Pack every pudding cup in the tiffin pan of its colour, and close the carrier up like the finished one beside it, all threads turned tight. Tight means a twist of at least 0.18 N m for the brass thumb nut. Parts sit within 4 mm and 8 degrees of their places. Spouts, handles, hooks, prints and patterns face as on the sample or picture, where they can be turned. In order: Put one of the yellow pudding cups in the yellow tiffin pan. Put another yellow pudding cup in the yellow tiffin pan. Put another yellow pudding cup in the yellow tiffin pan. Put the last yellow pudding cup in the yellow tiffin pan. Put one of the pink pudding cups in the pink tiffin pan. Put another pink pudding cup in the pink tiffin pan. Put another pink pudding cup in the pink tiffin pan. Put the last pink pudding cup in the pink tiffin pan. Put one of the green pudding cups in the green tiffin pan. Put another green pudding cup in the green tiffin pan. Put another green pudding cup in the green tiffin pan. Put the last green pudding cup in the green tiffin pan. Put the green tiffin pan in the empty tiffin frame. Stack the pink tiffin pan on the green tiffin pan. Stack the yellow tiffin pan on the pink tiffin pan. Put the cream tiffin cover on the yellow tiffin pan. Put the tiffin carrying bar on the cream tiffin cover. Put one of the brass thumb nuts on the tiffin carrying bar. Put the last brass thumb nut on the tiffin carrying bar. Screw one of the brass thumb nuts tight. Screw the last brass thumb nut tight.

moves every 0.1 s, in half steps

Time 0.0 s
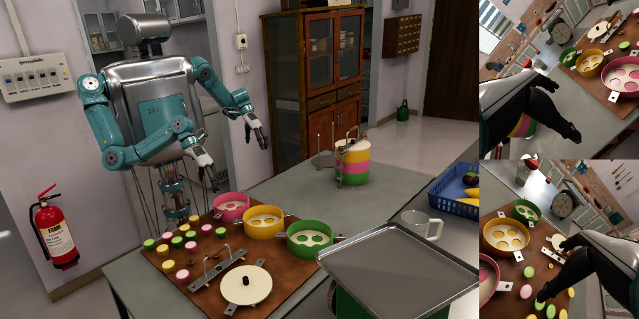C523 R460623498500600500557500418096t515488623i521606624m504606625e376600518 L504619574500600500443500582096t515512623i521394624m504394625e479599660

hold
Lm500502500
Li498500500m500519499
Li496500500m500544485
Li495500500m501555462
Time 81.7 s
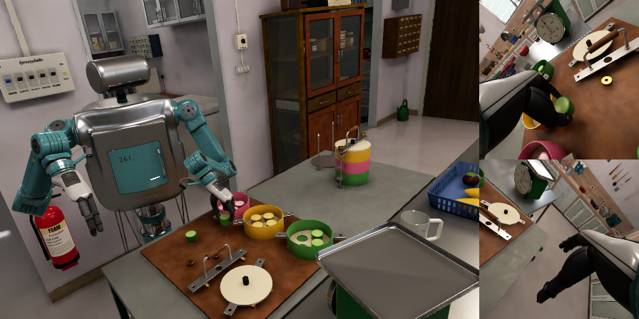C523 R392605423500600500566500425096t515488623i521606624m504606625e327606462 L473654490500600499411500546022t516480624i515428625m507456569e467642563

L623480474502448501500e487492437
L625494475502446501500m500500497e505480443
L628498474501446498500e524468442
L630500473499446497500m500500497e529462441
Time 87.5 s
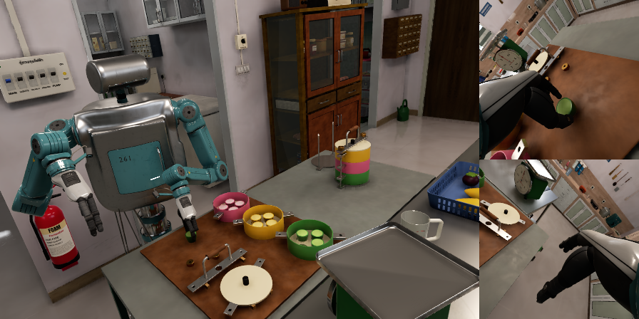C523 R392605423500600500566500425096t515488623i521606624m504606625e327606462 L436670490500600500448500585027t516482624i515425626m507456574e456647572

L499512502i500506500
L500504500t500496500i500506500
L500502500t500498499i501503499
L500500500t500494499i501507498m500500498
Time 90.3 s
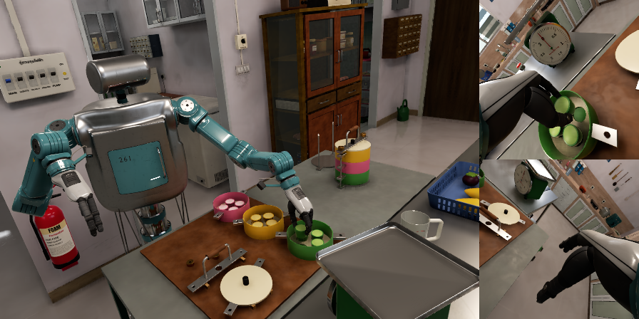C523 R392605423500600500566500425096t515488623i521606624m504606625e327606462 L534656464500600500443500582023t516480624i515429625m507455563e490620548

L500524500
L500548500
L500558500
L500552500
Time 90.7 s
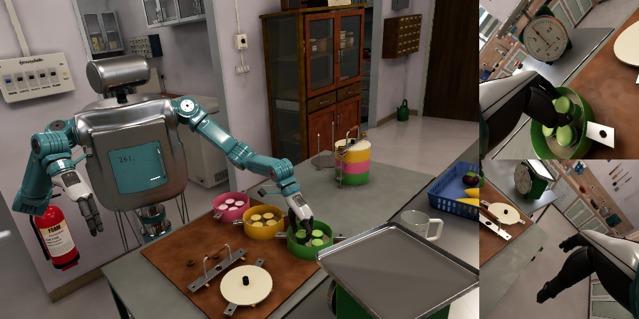C523 R392605423500600500566500425096t515488623i521606624m504606625e327606462 L534662464500600500443500582023t516480624i515429625m507455563e488622548

L500540500
L500526500
L500514500
hold
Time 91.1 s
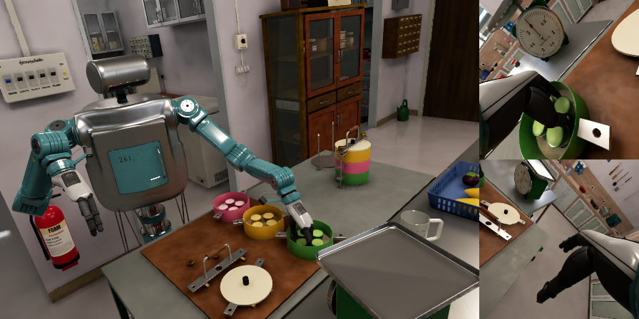C523 R392605423500600500566500425096t515488623i521606624m504606625e327606462 L534670464500600500443500582023t516480624i515429625m507455563e487623548

hold
hold
Ri499500500m500493500
Ri497500500m500467494
Ri495500500m501444473
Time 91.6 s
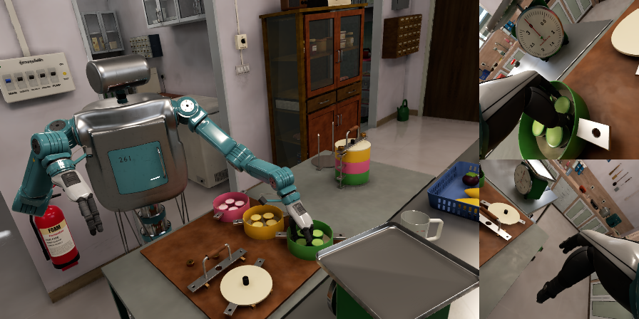C523 R392605423500600500566500425096t515488623i520606624m504595625e327606462 L534670464500600500443500582023t516480624i515429625m507455563e487623548

Ri495500500m502449457
Rm502472460
Rm501491477
hold
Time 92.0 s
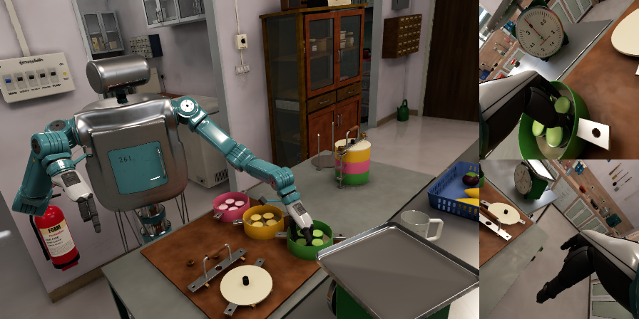C523 R392605423500600500566500425072t515488623i515605624m506544580e327606462 L534670464500600500443500582023t516480624i515429625m507455563e487623548

Rm500499495
hold
hold
hold
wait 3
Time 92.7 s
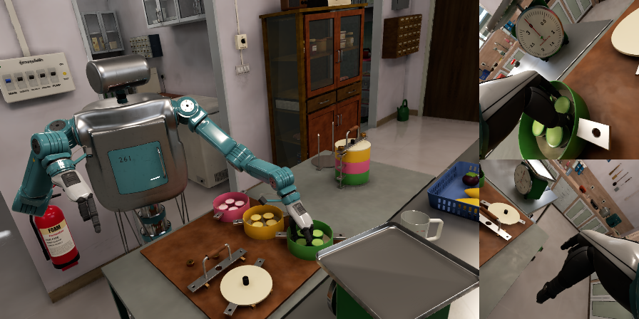C523 R392605423500600500566500425072t515488623i515605624m506543575e327606462 L534670464500600500443500582023t516480624i515429625m507455563e487623548

R516508500502506497500t500503501i500491502 L500498500t501493499i500507499
R532518500502512492500t500509502i500486502 Lt500498500i500502500
R550530501503516490500t500511501i500484501 L500494500t500501500i500499500
R564536502503520486500t500511501i500488500 L500488500t500501500i501499500
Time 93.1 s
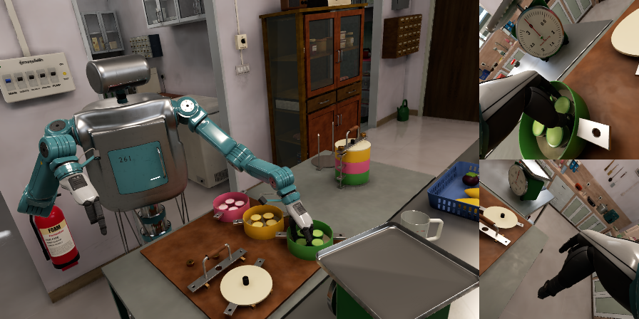C523 R398609423504600502561499421057t515496625i515592626m506543575e331608463 L534670464500600500443500582025t516481625i515428625m507455563e487623548

R576542500504526484500t500510500i500489500e538518515 L500470500t500502500i500498500
R585546500505530482500t500510500i500488500e528504507 L498452496499500502500t500502500i500498500
R587548501505530480500t500510500i500489500e522494501 L487436483495506509500t500506500i500494500m500501502
R588548500505530480500t500510500i500495500e531496506 L470426464492512518500t500505500i500494500m500501506
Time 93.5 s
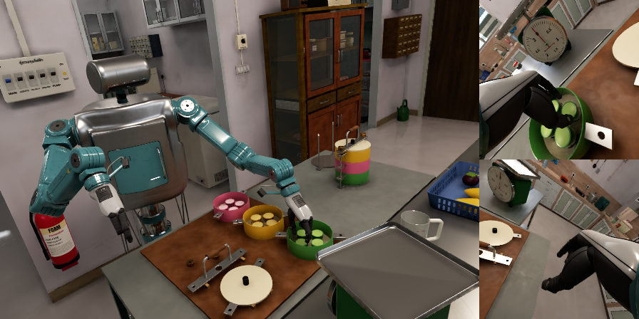C523 R416618423517598504543496410038t515508625i515577626m506543575e338609465 L533660462498600499444500583029t516484625i515425625m507455563e489621547

R588550500505530480500t500509500i500496500e549508519 L451432444488518525500t500503500m500502507
R590550501505530480500t500509500e562516529 L435444428489520528500m500501507
R589552502505530480500t500501499i500493499m500500499e566516533 L428454420489520528500m499500506
R584548502505530480500t501513497i502483496m500500497e560502528 L428458417487518527500
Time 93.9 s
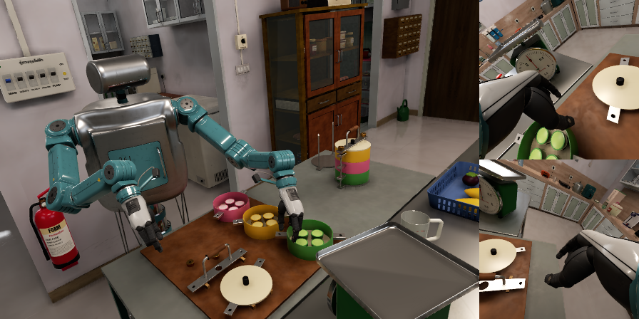C523 R435629423531595502522495402026t515517625i515573625m506543574e350611470 L520648448478597492456498590033t515487624i515420625m506457572e487615536

R574542503505526482500t500502500i500501500m500501500e548486516 L434466426488516525500
R562534501503522486500i499506501e541476509 L444470436490514522500
R546526501501516489500t499497501e531478506 L458478453493512517500
R532516500500512491500e521482503 L470484467493508512500
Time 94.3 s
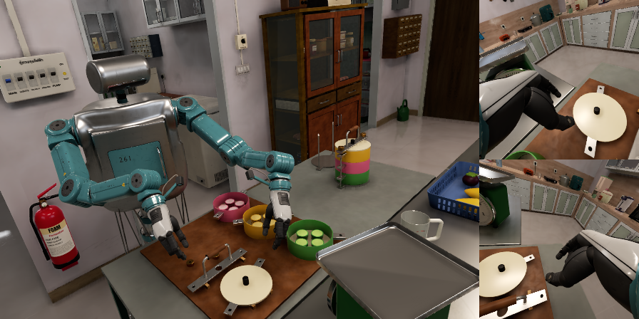C523 R449636424541591499505497400024t515520625i515573625m506544574e360607473 L507641434462592488467498594033t515487624i515420625m506457574e483606524

R516510500e511490501 L486492485
R507502500 L496498495
hold
hold
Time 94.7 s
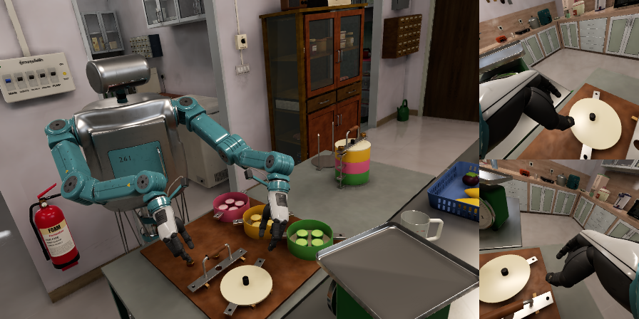C523 R452637424543590498502497400024t515520624i515574625m506544574e361606473 L505640432459590487468499595033t515487624i515420625m506457574e482604523

hold
hold
B499503500
B496510500
B492521500
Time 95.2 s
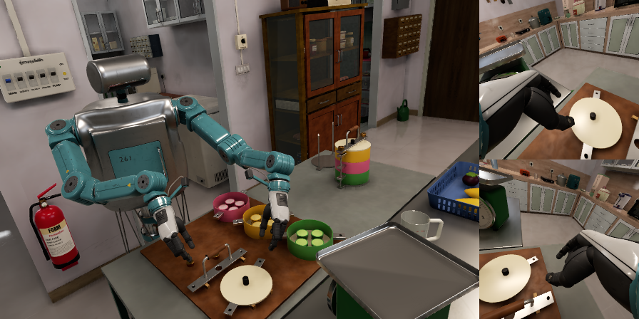C523 R452637424543590498502497400024t515520624i515574625m506544574e363606474 L506640433459590487468499595033t515487624i515420625m506457574e484604524

R502500504 B488532500
B485542500
B482550500
B480555500
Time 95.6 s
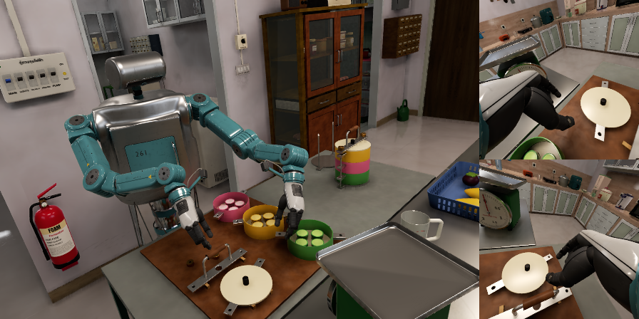C523 R464637435543590498502497400024t515520624i515574625m506544574e376606486 L518640443459590487468499595033t515487624i515420625m506457574e497604536

B478559500
B478560500
B478559500
B479556500
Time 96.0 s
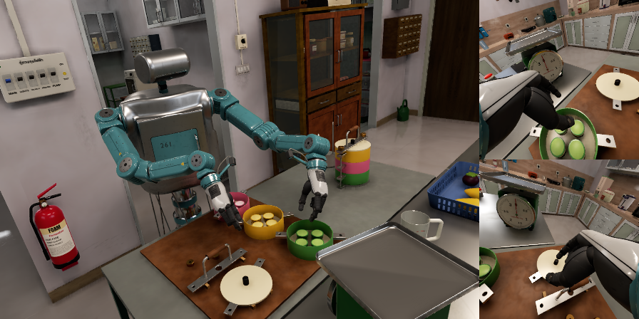C523 R485637453543590498502497400024t515520624i515574625m506544574e397606505 L539640462459590487468499595033t515487624i515420625m506457574e518604555

B481552499
B484545499
B487536500
B490526500
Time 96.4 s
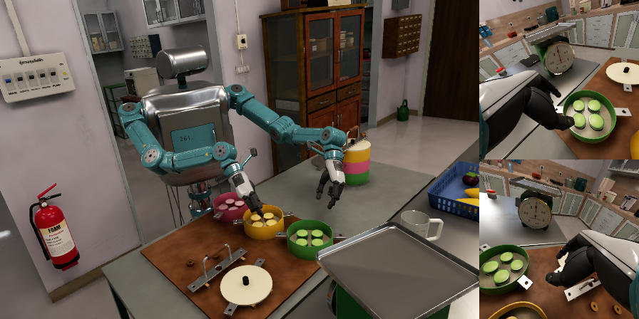C523 R504637470543590498502497400024t515520624i515574625m506544574e413606519 L558640479459590487468499595033t515487624i515420625m506457574e535604569

B494515500
hold
hold
B500500500
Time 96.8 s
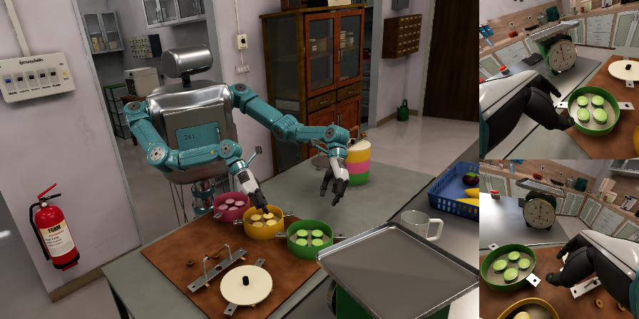C523 R507637472543590498502497400024t515520624i515574625m506544574e416606522 L560640481459590487468499595033t515487624i515420625m506457574e538604572

R500508500e505518507 L500508500e498508499
R503522502e512548519 L503524502e499528497
R502542501e517572523 L500542500e499550497
R499554497e518578524 L499554497502500501500e501560498
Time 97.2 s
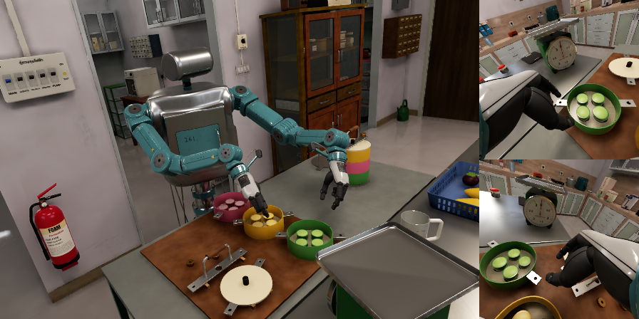C523 R507642473543590498502497400024t515520624i515574625m506544574e419614525 L561645481459590487468499595033t515487624i515420625m506457574e537610571

R501552498e518574522 L501552498e504560498
R502546501500500500500e517570519 L502546501e503560499
R501540503e516564516 L500540500e504560500
R500534500e518562517 L500534500e504558500
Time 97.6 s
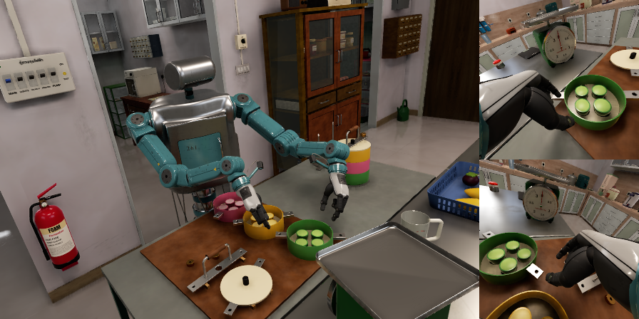C523 R507653473543590499502498400024t515520624i515574625m506544574e422630530 L561655481459590488468498595033t515487624i515420625m506457574e538623571

R500522500e521558519 L500522500498500499500e507554500
R499506502e519534520 L499506502e504532500
Re511510513 L499496502
hold
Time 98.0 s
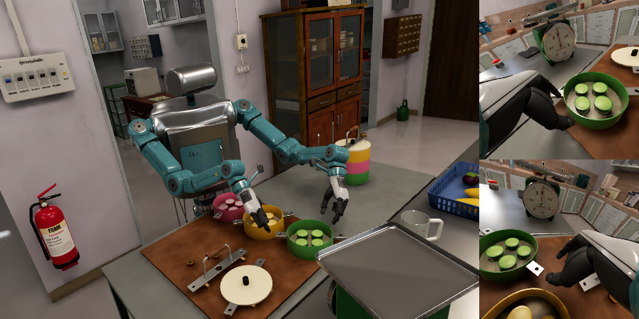C523 R507655473543590499502497400024t515520624i515574625m506544574e425637533 L561657481459590487468499595033t515487624i515420625m506457574e539630571

hold
L501504498
R507506500499504497500 L498502496499502502500t500496500i500504500
R526518503502514492500e508490498 L488502489497506510500t500495500i500505500
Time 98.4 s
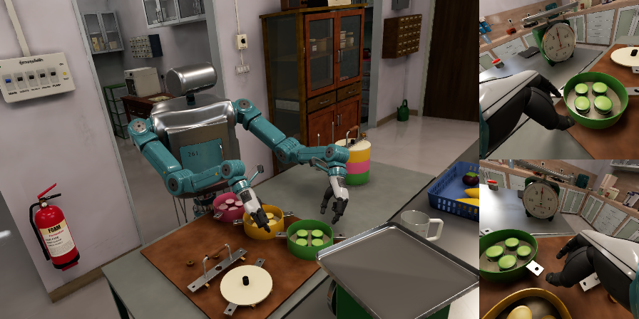C523 R507655473543590498502497400024t515520624i515574625m506544574e426637533 L561658481459590487468499595033t515487625i515420625m506457574e539630571

R543528506504520489500e515478495 L480502482495510513500t500495500i500505500
R546528503503516490500e520472493 L476504477497508510500t500499500i500501500
R537522503501510494500e518474497 L479502481t500495499i500505499m500500499
Re508486498 L487502490t500498500i500501500m500500501
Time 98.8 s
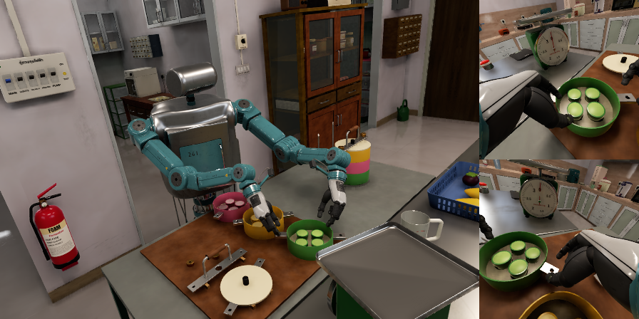C523 R515660473549587495491499400024t515520624i515574625m506544574e430632532 L556658477452587487473499596027t516482625i515425625m506457574e537627567

R504502500 Lt500497500i500503500m501500500
Lt500501500i500499500m500500501
hold
R500506500t500504500i500496500 Lt499501500
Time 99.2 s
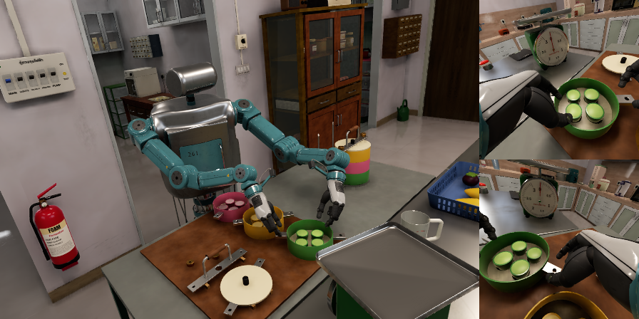C523 R517661474549587494489500401024t515520624i515574625m506544574e430631532 L555658477452587487473499596024t516481624i516426625m506457574e537627567

R500518500t500506500i500495500e493502496
R500528500501500498500i500495500e489502491
R500530500t500505500i500495500e491502492
R500524500t500504500i500495500e494500494
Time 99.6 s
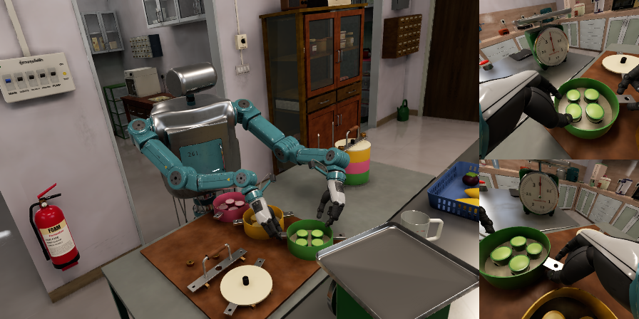C523 R517666474550587495489500401014t515527624i515568626m506544574e429632531 L555658477452587487473499596024t515481624i516426625m506457574e537627567

R500514500t500504500i500495500e496498495
Rt500504500i500494500e496496495
Rt500500499i500498500
R498502499t500508498i501491497m500500498
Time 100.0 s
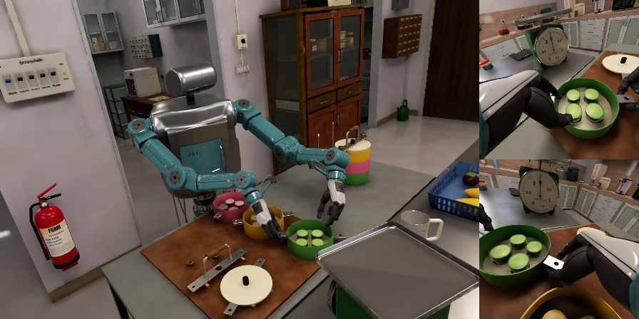C523 R517667474550586495490500401011t515528625i515565626m506544574e428631530 L555658477452587487473499596024t515481624i516426625m506457574e537626567

Rt501516495i502484494m500500497
Rt502521493i503480492m500500497
R500500500i503482493m500500497
R500500500500498500500t501521493m500500497
R498498496500496500500i503482494m500500497
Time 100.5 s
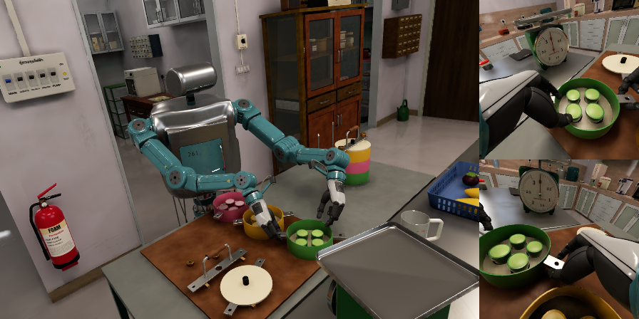C523 R517668474550587495490500401009t516530624i515563625m506544570e428631530 L555658477452587487473499596024t515481624i516426625m506457574e537626567

R491498492500492500500m500500497e482500483
R485498487500484500500e469500470
R481498480500478500500m500500497e459498463
R477498475500472500500e457494459
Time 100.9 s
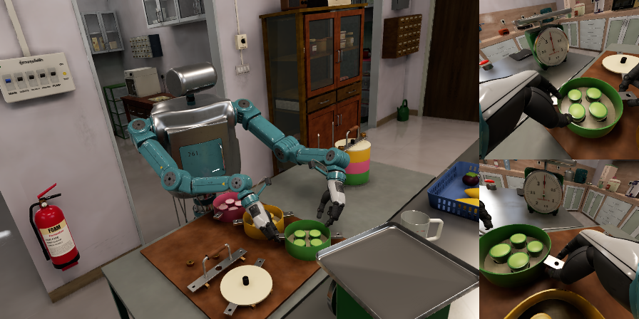C523 R514668471550587500500500400009t515530624i515563625m506544567e422631525 L555658477452587487473499596024t515481624i516426625m506457574e537627567

R475498474500470500500i503481493m500500497e455486458
R475498474500468500500e458480460
R478498474500470500500m500501497e467478465
R480498475500472500500e475478472
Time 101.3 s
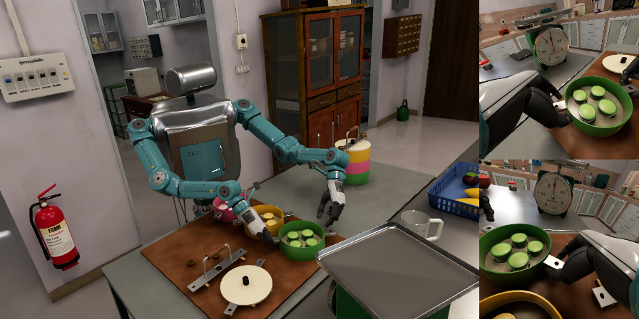C523 R510668467549587509519500402009t516530624i515563625m506544564e414628517 L555658477452587487473499596024t515481624i516426625m506457574e537627567

R484498479501476498500e483482481
R490498485501484498500
R493498492500492500500
hold
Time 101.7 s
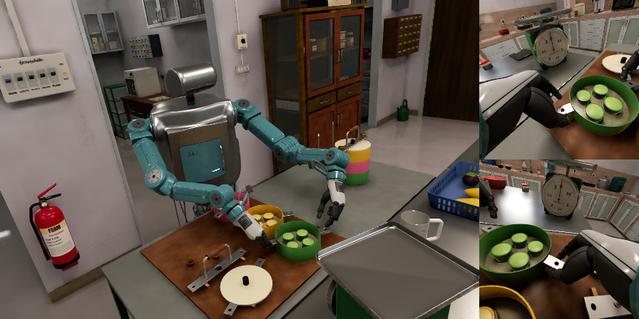C523 R507668463547587517534500406009t516530624i515563625m506545562e412625514 L555658477452587487473499596024t515481624i516426625m506457574e537626567

R498500499500504500500
R501500503500510500500
R501500503500512500500
hold
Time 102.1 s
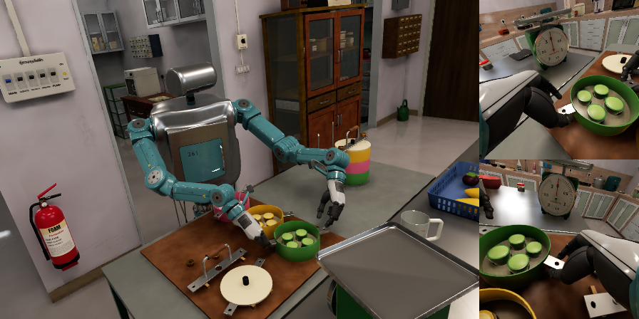C523 R507668463548587514528500404009t515530624i515563625m506545562e412626515 L555658477452587487473499596024t515481624i516426625m506457574e537626567

hold
R500500500500504500500 L501510494499502502500
R500500500500506500500 L500520491499504502500
L500516493
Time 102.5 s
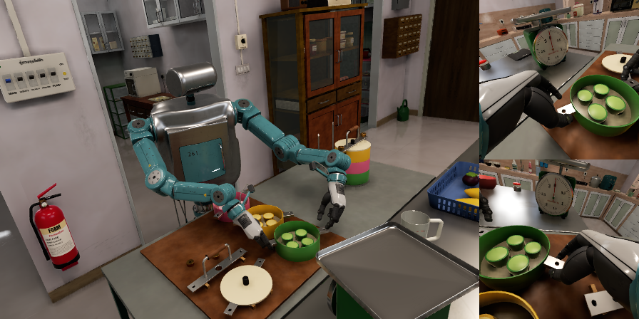C523 R507668463548587513526500403009t514530624i515563625m506545562e412626515 L555659476451586487474500597024t515481624i516426625m506457574e537624566

hold
hold
hold
L500514500t500495500i499503500
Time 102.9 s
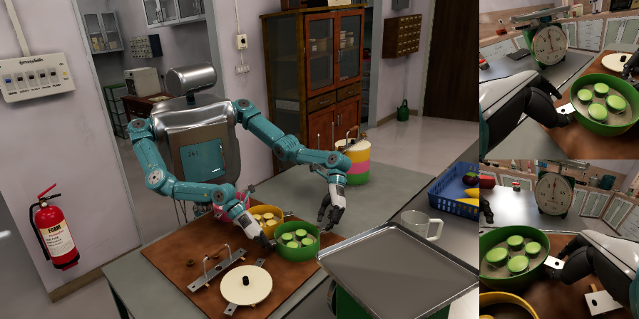C523 R507668463549587512525500403009t514530624i515563625m506545562e412626515 L555661475451586488475500597024t515481624i516426625m506457574e537624566

L500528500
L500532500t500495500i500504500
Rt503519494 L498526499t500496500i500504500
L499516497t500496500i500504500
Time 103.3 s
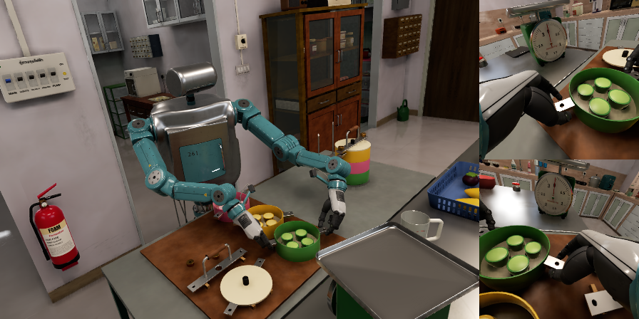C523 R507668463549587512525500403009t514530624i515563625m506545562e412626515 L555667475451586488475500597017t515475624i515429625m506457574e536624565

Lt500496500i500504500
Lt500496500i500504500
Lt500496500i500504500
Lt500496500i500504500
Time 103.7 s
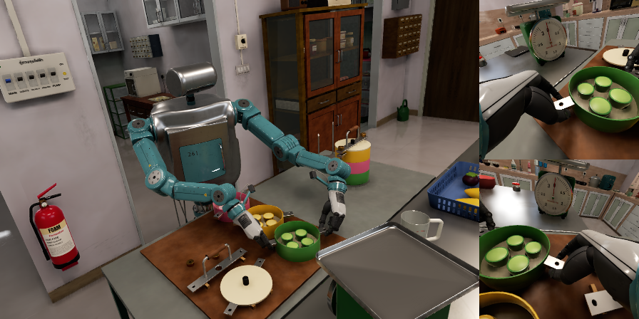C523 R507668463549587512525500403009t514530624i515563625m506545562e412626515 L555667475451586488475500597010t515471624i515433625m506457574e536624565

Lt500501500i499500500
Lt501493498i501507498m500500499
Lt501485495i502515495m500500497
Lt502480493i503520493
Lm500500497
Lm500500497
Lm500500497
Lm500500497
Rt504520494 Lm500500497
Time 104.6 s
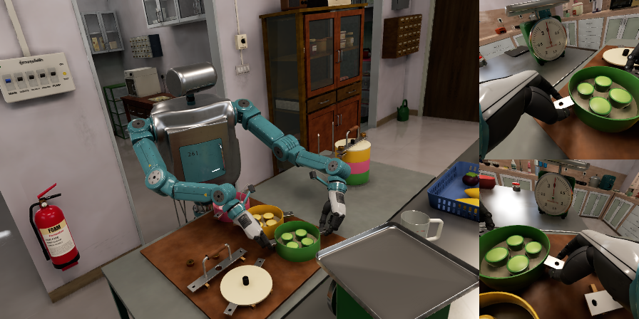C523 R507668463549587512525500403009t514530624i515563625m506545562e412626515 L555667475451586488475500597007t515468624i515435625m506457568e536624565

R500496500 L500496500
R500490500 L500490500m500500497
R500474500 L500476500
R500458500 L500458500
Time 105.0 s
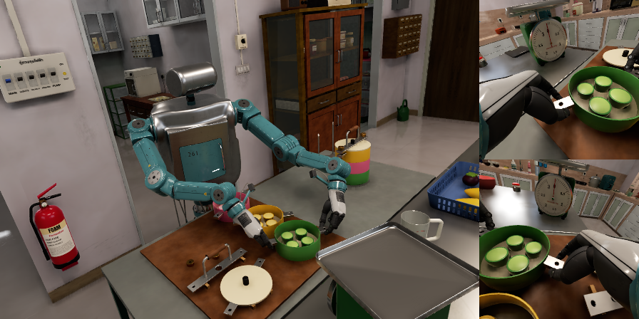C523 R507666463548587512525500403009t515530624i515563625m506545562e412626514 L555666475451586488475500597007t515468624i515435625m506457565e536624565

R500438500 L501438503m500499498
R500424500 L501424503
R499408502e496460479 L502408501
R500394500e499450478 L500394500
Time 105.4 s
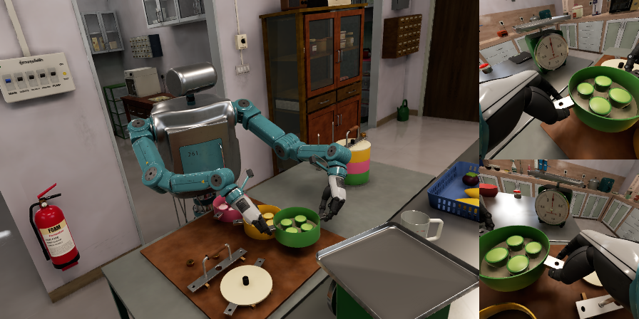C523 R507653463549587512525500403009t515530624i515563625m506545562e411620511 L555653475451586488475500597008t515468624i515435625m506456563e538622565

R498388499e504446481 L500386500
R498386499e508444486 L499386502
R500386500e511438488 L499386502
R500386500 L501384503498500499500
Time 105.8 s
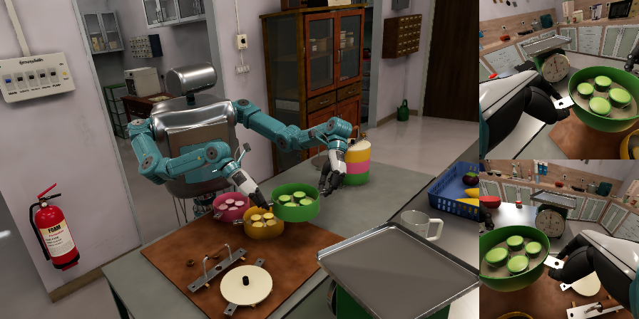C523 R507630463549587512525500403009t515530624i515563625m506545562e412608508 L555629475451586488475500597008t515468624i515435625m506456563e540611562

R501386503 L502386504
R505386507e520422502 L505386507
R515392518e515408506 L515394518
R524404530e518406513 L524404530
